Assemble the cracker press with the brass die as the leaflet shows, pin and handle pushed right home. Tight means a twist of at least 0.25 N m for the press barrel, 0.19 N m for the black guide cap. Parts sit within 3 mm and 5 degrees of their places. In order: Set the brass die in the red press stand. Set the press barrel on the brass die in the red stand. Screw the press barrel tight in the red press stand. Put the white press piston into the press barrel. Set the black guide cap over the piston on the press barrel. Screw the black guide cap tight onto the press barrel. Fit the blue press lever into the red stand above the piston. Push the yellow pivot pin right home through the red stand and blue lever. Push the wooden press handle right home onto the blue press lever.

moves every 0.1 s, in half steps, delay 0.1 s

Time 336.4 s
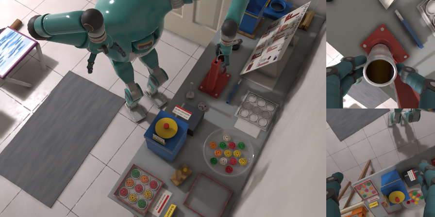C564 R438749422500600500583500556126t500425646i512574647m488574647e377726447 L567815469501600500524500403047t500533645i512468647m488468647e587765540

L501500503500382500500e498488505
L499500502500384500500t500501500i500499500m500499500
L500498500500384500500
L500500500500382500500i500499500
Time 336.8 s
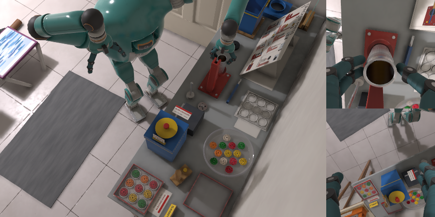C564 R438749422500600500583500556126t500425646i512574647m488574647e377726447 L567815470501600499590499456052t500535645i512466646m488466647e586763541

L500500500500390500500t500496500i500504500m500504500
L500500500500432500500t500495500i500505500m500505500
L500500500500484500500e498492504
L500500500500534500500t500495500i500505500m500505500
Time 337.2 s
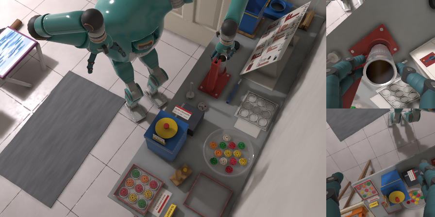C564 R438749422500600500583500556126t500425646i512574647m488574647e377726447 L567815470501600500594499534050t500534645i512467646m488467647e586763541

L500500500500572500500t500500501i500505500m500501500
L500502500500596500500t500497500i500502500m500502500
L500502500500612500500t500491498i500505499m500506499
L500502500500616500500t500485496i500509498m500510498e500504496
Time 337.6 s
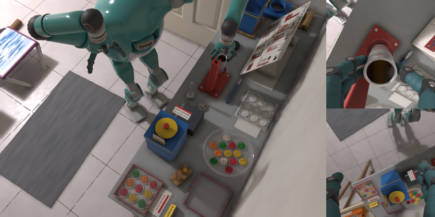C564 R438749422500600500583500556126t500425646i512574647m488574647e377726447 L567815470501600499600499492045t500532646i512471647m488470647e586763541

L500502500502608501500t500484495i500511497m500512497
L500500500500568500500t500483495i500512497m500513497
Li500512497
L500500500500504500500
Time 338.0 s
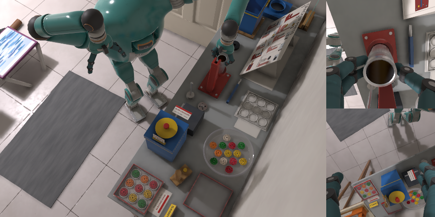C564 R438749422500600500583500556126t500425646i512574647m488574647e377726447 L567816469501600500572499430042t500530645i512471646m488471646e587764541

hold
L500500500500508500500
L500500500500548500500
L498500499500592500500
